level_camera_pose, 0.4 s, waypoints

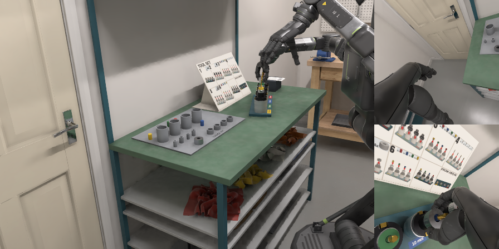R 413 511 1967, 0 100 -1, -49 0 87, 34, tips 14 19 124, 24 68 125, 6 70 125, -10 43 56, -22 42 50. L 297 245 1136, 0 100 0, 99 0 14, 96, tips 15 12 123, 21 -106 124, 4 -106 125, -13 -107 122, -28 -104 102. Base. Camera 668, -2 37 93, 100 5 0
R603628742500600499451500587034t500500500i500500500m500500500r500500500l500500500 L574561534500600500599500514096t500500500i500500500m500500500r500500500l500500500 B500500500

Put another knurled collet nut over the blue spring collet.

R604628742500600500535500594020t504513498i499493498m500493498
